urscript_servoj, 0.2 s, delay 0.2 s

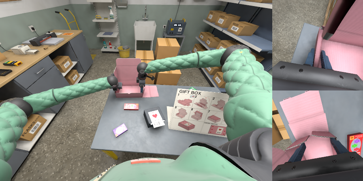R joints 88 48 -107 113 -100 73 -9, 693 -202 73, 0 0 -100, -97 25 0, 84. L joints 66 33 -88 107 40 -71 66, 782 7 32, 48 -13 -87, -25 -97 1, 22. Torso joints 716. Base. Head -13 47. Camera 142 -21 674, 66 -16 -74, -23 -97 0
servoj([1.5321, 0.8398, -1.8746, 1.9697, -1.7428, 1.2712, -0.1585]) # right
rq_move(61) # right
servoj([1.1500, 0.5728, -1.5310, 1.8609, 0.6980, -1.2395, 1.1491]) # left
rq_move(204) # left
set_torso([0.716])
set_base([0.000, 0.000, 0.0000])
set_head([-0.2335, 0.8211])

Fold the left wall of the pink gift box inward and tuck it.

servoj([1.5554, 0.8503, -1.8549, 1.9859, -1.7155, 1.2984, -0.1691]) # right
rq_move(80) # right
servoj([1.1519, 0.5812, -1.5302, 1.8621, 0.6944, -1.2421, 1.1432]) # left
rq_move(234) # left
set_base([0.000, 0.000, -0.0002])
